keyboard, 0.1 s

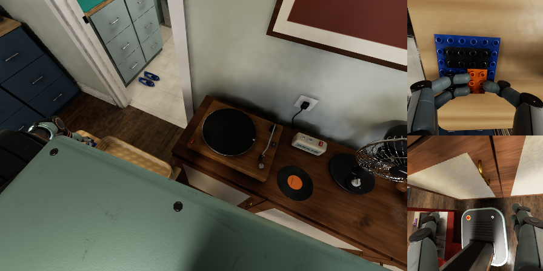R 205 906 -15, -14 81 57, 85 39 -34, 126, tips 0 -75 146, 12 74 147, -12 74 147. L -601 796 338, -1 100 -3, -49 -3 -87, 20, tips 0 21 128, 12 -16 129, -12 -16 129. Base. Camera 1646, 0 88 48, 100 0 0

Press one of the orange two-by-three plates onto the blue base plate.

L> r6 w1 x15 thumb 0 4 1 index 0 -2 0 middle 0 -2 0
